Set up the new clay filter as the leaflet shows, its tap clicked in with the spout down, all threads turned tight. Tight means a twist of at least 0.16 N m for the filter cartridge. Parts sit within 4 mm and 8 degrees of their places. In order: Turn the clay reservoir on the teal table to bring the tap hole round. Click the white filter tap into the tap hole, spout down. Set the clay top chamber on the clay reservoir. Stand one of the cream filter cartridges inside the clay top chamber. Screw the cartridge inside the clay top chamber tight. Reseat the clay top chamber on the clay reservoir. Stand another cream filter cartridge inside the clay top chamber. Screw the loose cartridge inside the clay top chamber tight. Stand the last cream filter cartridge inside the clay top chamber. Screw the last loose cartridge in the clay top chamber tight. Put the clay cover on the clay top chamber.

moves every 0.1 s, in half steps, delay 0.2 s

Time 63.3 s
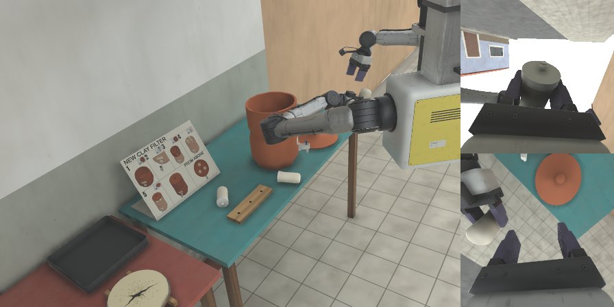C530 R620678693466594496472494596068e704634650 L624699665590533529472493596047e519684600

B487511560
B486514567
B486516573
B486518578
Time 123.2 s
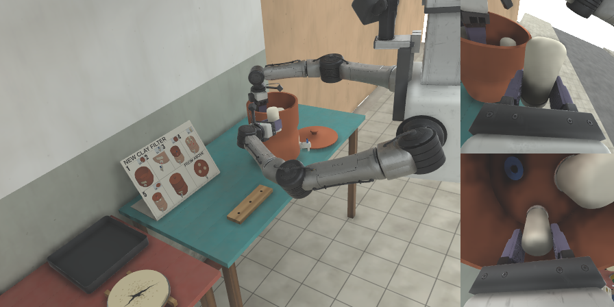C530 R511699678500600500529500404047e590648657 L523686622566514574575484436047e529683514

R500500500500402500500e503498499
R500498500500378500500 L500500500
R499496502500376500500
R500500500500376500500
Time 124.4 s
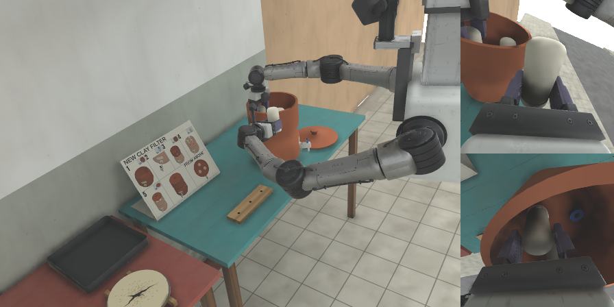C530 R511699678500600500565500576056e590649657 L523686622566514574575484436047e529683514

R500500500500374500500
R498500499501374498500
R498500499501374498500e497498496
R500500500500376500500
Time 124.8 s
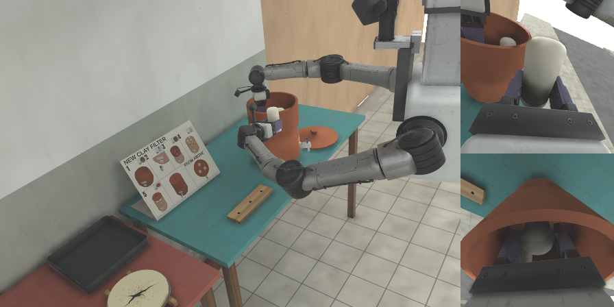C530 R511699678500600500482500598056e590649658 L523686622566514574575484436047e529683514

R501500503500376500500
R502502501500374500500
R500500500500374500500
R498500499500374500500e500496500 L500498500
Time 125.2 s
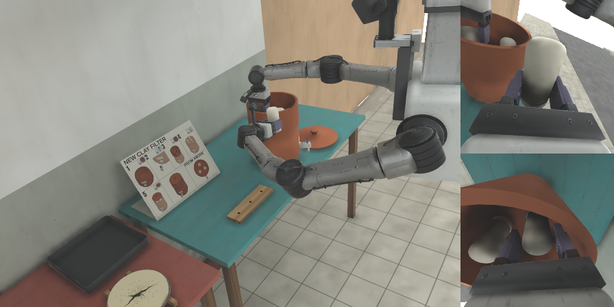C530 R511699678500600500412500548056e590650658 L523686622566514574575484436047e529682514

R498500499502374501500
R500498500502376501500
R501500503500384500489
R500500500500426500500
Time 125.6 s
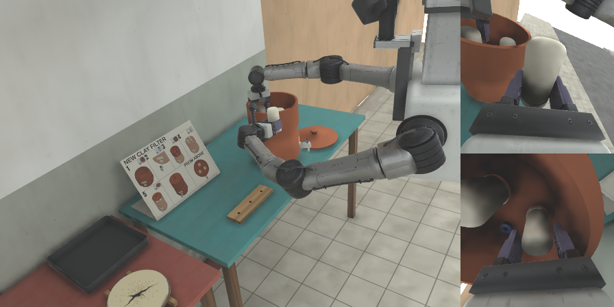C530 R511699678500600500413500451056e590650658 L523686622566514574575484436047e529683514

R498500499500480500500
R500500500500546500500e498492499 Le498500499
R500500500500596500500
R500500500500620500500
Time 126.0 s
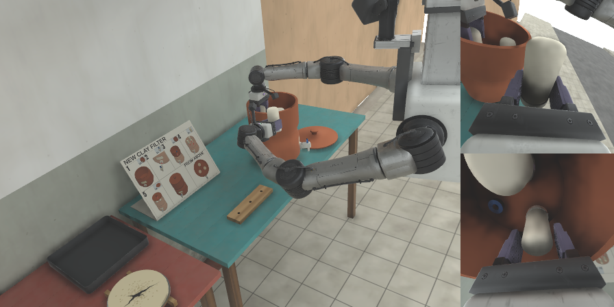C530 R511699678500600500438500422050e590650658 L524686622566514574575484436047e529683514

R500500500500626500500
R500500500500626500500e500496500
R500500500499626502500 Le502508501
R500500500499626502500e502496501
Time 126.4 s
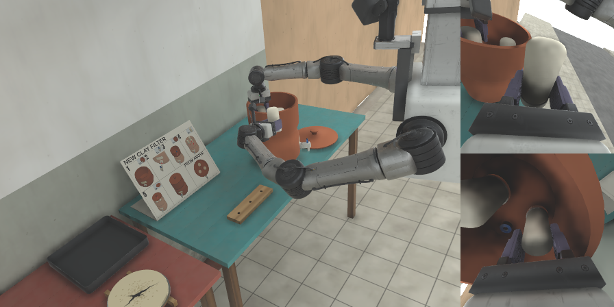C530 R511699678500600501400500494047e590650657 L523686622566514574575484436047e529682514

R500500500500626500500
R500500500500626500500
R502500501499626502500
R502500501499626502500e502494501 Le499500502
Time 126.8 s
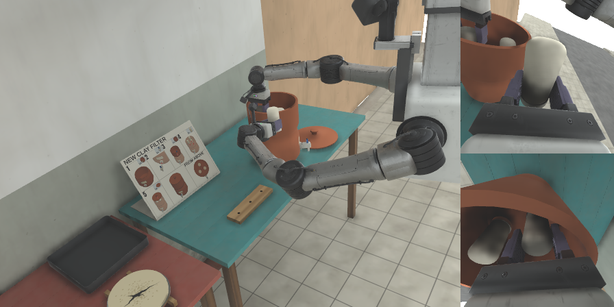C530 R511699678500600501433500575047e590650657 L523686622566514574575484436047e529683514

R502500501500626500500
R503500499500626500500
R501500498500624500500
R501500498500626500500e499496497
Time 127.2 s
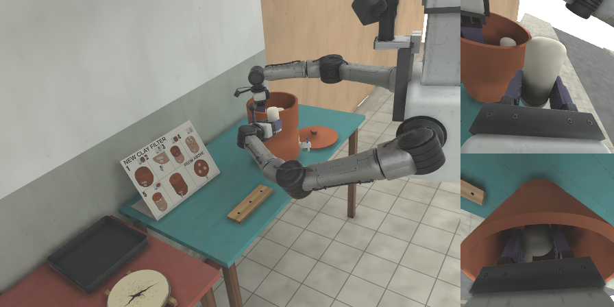C530 R511699678500600500516500599047e590649657 L523686622566514574575484436047e529683514

R501500498500626500500
R501500498499626502500
R501500498499626502500e502496501 Le498502499
R501500498499626502500
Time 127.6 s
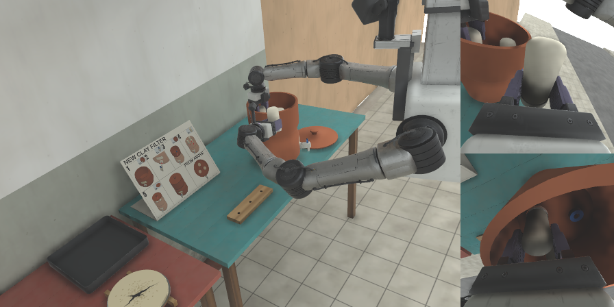C530 R511699678500600501587500549047e590649657 L523686622566514574575484436047e529683514

R501500498500626500500
R501498498498624499500
R501500498499626502500e499496502
R501500498499626502500
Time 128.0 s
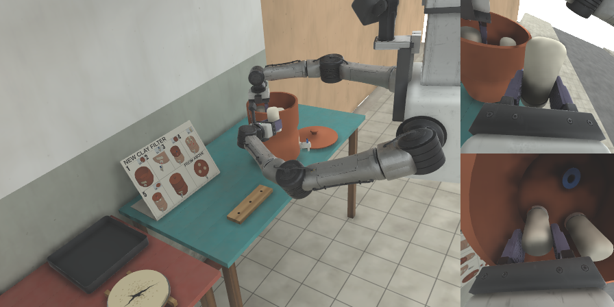C530 R511699678500600501597500474047e590649657 L523686622566514574575484436047e529683514

R500500500499616502500
R500498500500574500500
R500498500500532500500
hold
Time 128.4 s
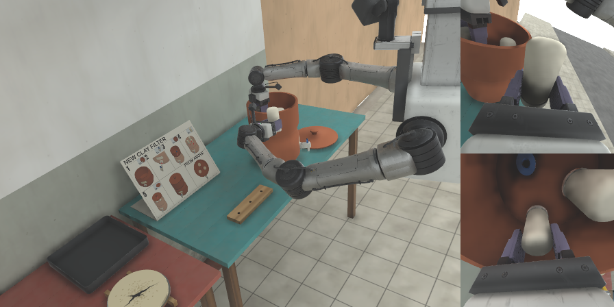C530 R511699678500600500542500409047e590648657 L523686622566514574575484436047e529683514

hold
R500498500500496500509
R500498500500488500500
R500498500500450500500e502494501 Le500498500
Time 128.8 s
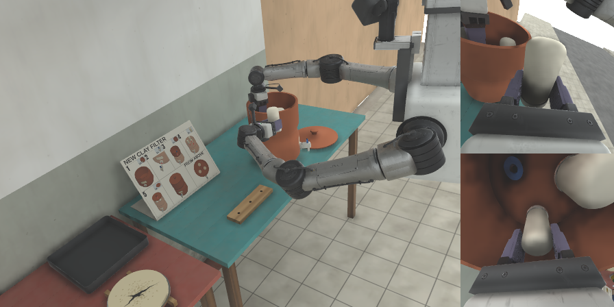C530 R511699678500600500529500404047e590649657 L523686622566514574575484436047e529683514

R500500500500408500500
R500500500500384500500
R500502500500380500500
R500500500500380500500e500498500 Le499500502
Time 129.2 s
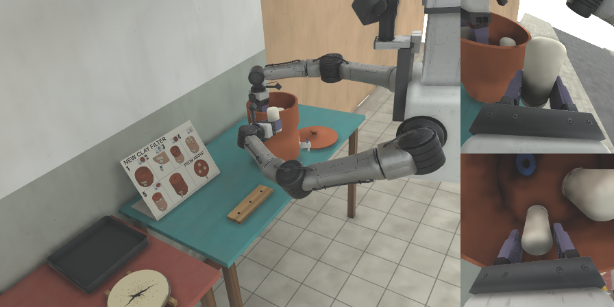C530 R511699678500600500567500426056e590648657 L523686622566514574575484436047e529683514

R500500500500380500500
R500496500500380500500
R500498500500380500500
R500500500500380500500e499498497
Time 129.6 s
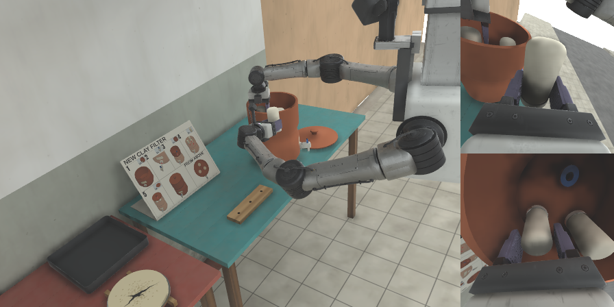C530 R511699678500600500600500491056e590648657 L524686622566514574575484436047e529683514

R500500500500380500500
R500498500502380501500
R499500502502380501500
R500500500500380500500
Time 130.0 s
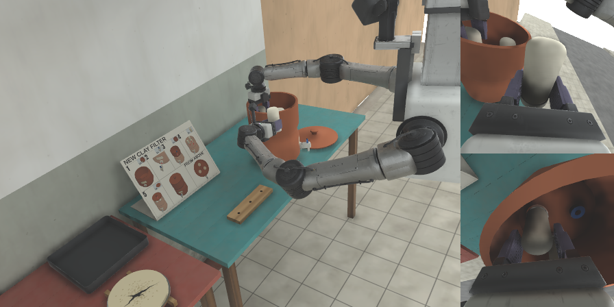C530 R511699678500600500572500570056e590649657 L524686622566514574575484436047e529683514

R498500499501380498500e497496496 Le500500500
R498500499501380498500
R500498500500380500500
R500500500500380500500
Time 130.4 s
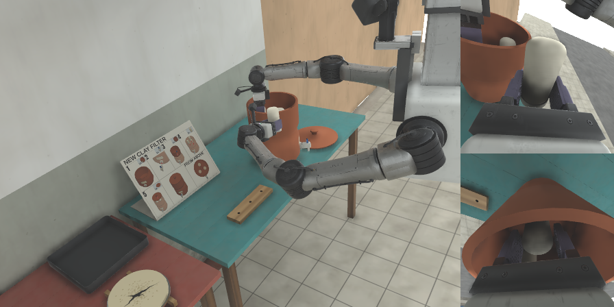C530 R511699678500600500484500599056e590649657 L524686622566514574575484436047e529683514

R502500501500380500500
R500500500500380500500e500496500 Le500500500
R499500502500388500489
R499500502502428501500
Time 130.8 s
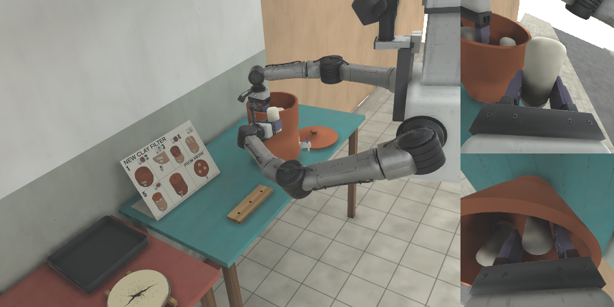C530 R511699678500600500415500553056e590650658 L524686622566514574575484436047e529683514

R500500500500480500500
R500500500500544500500
R498500499500590500500
R500500500500614500500e502496501 Le499500502
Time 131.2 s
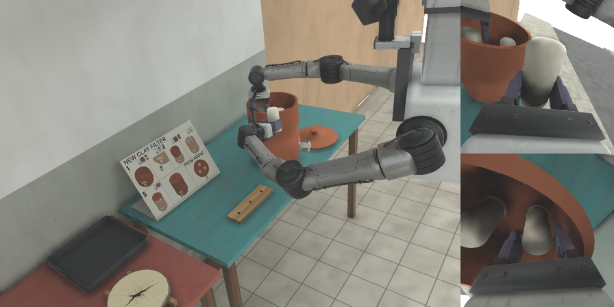C530 R511699678500600500401500515052e590649658 L524686622566514574575484436047e529683514

R500500500500618500500
R500500500500618500500
R500500500500618500500
R500500500500618500500e502496501 Le500500500
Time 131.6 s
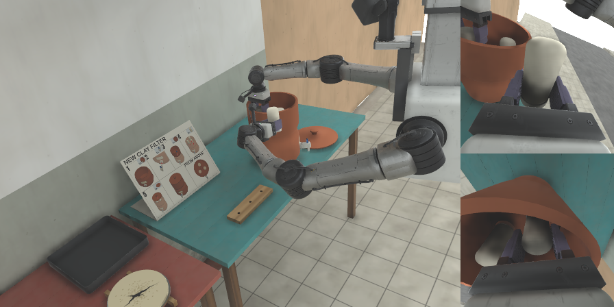C530 R511699678500600500435500576047e590649657 L523686622566514574575484436047e529683514

R500500500500616500500
R500500500500616500500
R500500500500618500500
R500500500500618500500e503494504 Le499500502
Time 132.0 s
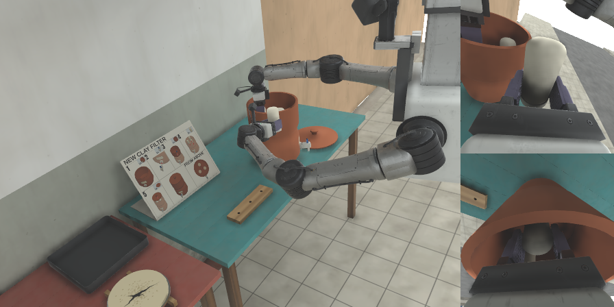C530 R511699678500600500512500599047e590649657 L523686622566514574575484436047e529683514

R501500498499618502500
R501500498500616500500
R501500498500616500500
R501500498500618500500e500494500 Le500500500
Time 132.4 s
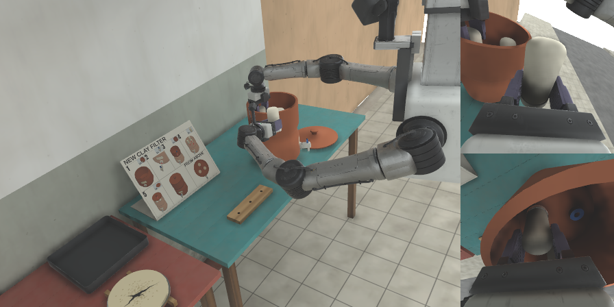C530 R511699678500600500582500557047e590649657 L523686622566514574575484436047e529683514

R500500500499618502500
R500500500499618502500
R500500500500618500500
R500500500500620500500e501494498
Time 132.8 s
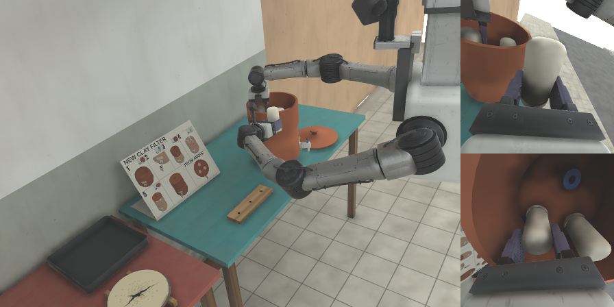C530 R511699678500600500598500478047e590648657 L523686622566514574575484436047e529683514

R500502500500612500500
R502500501500574500500
hold
hold
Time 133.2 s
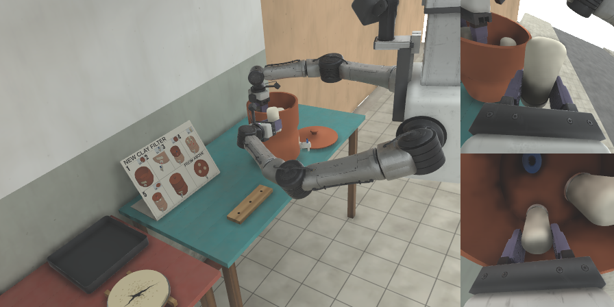C530 R511699678500600500545500411047e590648657 L523686622566514574575484436047e529683514

R503500499500502500500
hold
hold
R501502498500500500511
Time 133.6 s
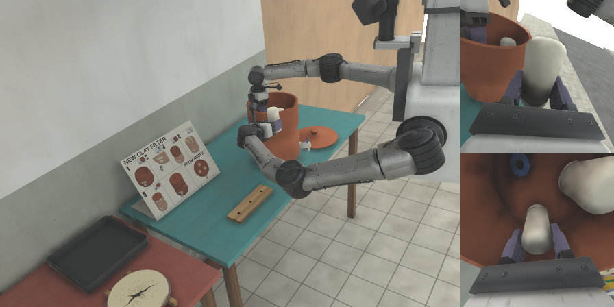C530 R511699678500600500539500408047e590648657 L523686622566514574575484436047e529683514

hold
hold
hold
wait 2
R499496502500498500500
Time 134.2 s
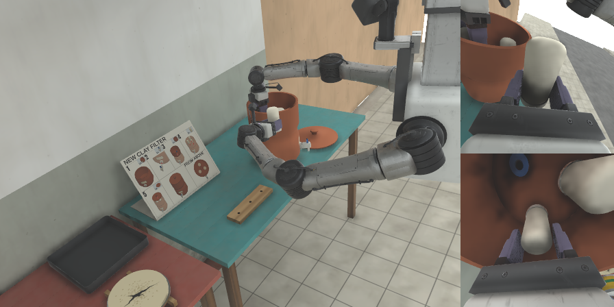C530 R511699678500600500539500408058e590648657 L524686622566514574575484436047e529683514

R499484502500486500500
R500468500500466500500
R503444495500436500500
R504426487497410501510
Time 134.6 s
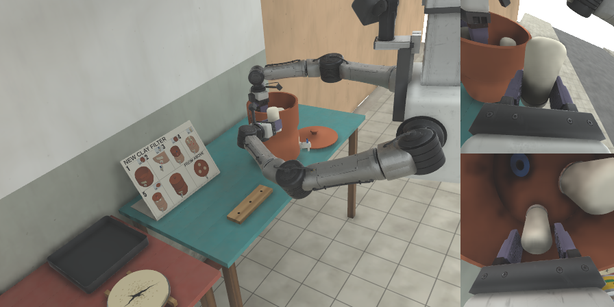C530 R511697678500600500545500411058e590647657 L524686622566514574575484436047e529683514

R508426466496392500500e515458510
R513438446496384500500
R518448431493382501500
R521454426492382503500
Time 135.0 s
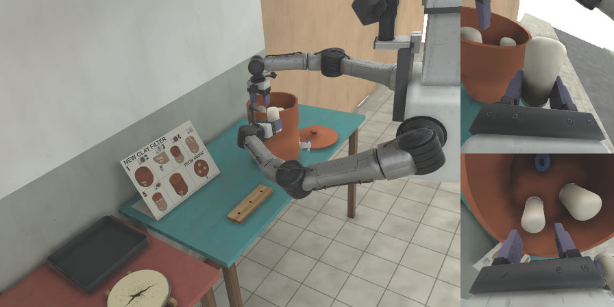C530 R512685675500600499585500448062e592641659 L523686622566514574575484436047e529683514

R519458425491382505500e516484512
R518460426490382506500e512482508
R515462427490382506500e510486503
R514464429489382508500e504490500
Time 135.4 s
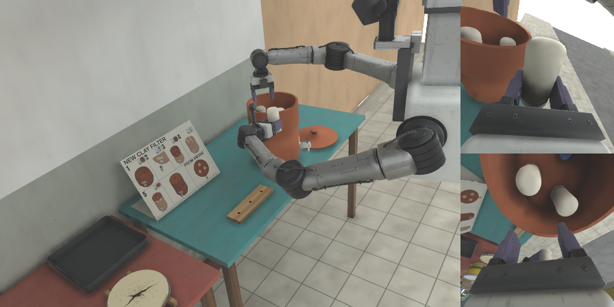C530 R516674658501600494592502539068e597636663 L524686622566514574575484436047e529683514

R512468430490384511500
R511472432489384513500
R510480434489384514500
R509486435489382514500e490506493
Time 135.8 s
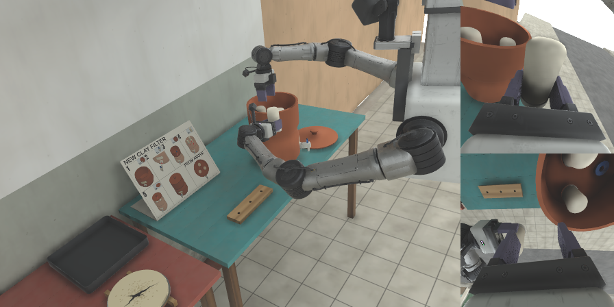C530 R519667645502599488542510590068e598634663 L524686622566514574575484436047e529683514

R506492436489386517500e488508492
R505496440489394517500e486512491
R505502453491418514500e492512494
R503502470495446511500e497504496
